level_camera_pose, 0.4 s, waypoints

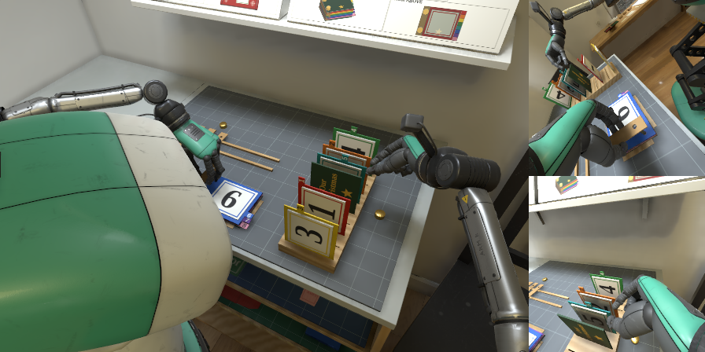R 196 501 512, -59 74 33, 48 -1 88, 4, tips 15 33 125, 15 61 125, 7 44 74, -10 40 66, -22 39 60. L -177 593 593, 0 100 -1, -87 1 49, 20, tips 15 -28 124, 24 -63 125, 6 -63 125, -10 -43 56, -22 -41 51. Base. Camera 667, -4 71 70, 100 6 0
R549625378441574533548499588004t500500500i500500500m500500500r500500500l500500500 L456648398500600499413501549020t500500500i500500500m500500500r500500500l500500500 B500500500

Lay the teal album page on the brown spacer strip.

R546628380442574533548499588004t500501500i500501500l500500499 L456650398499600499412500548005t502493499i499503499m500503499r500500501l501500501
